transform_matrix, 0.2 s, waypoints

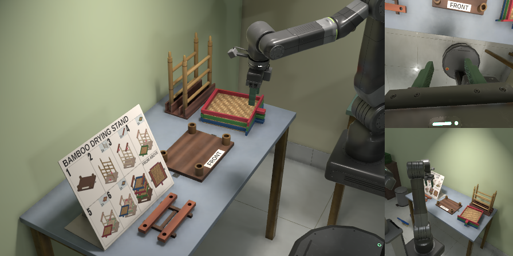R 413 282 385, 6 -5 -100, 18 -98 7, 60. Base. Camera -87 1632 1253, 39 -72 -57, -88 -47 -1
matrix: 0.981 0.185 0.064 0.413 0.189 -0.981 -0.055 0.282 0.053 0.066 -0.996 0.385; gripper: 0.060
base: 0.000 0.000 0.000

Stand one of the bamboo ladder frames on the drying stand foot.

matrix: 0.941 0.315 0.122 0.451 0.327 -0.940 -0.095 0.242 0.085 0.130 -0.988 0.387; gripper: 0.055
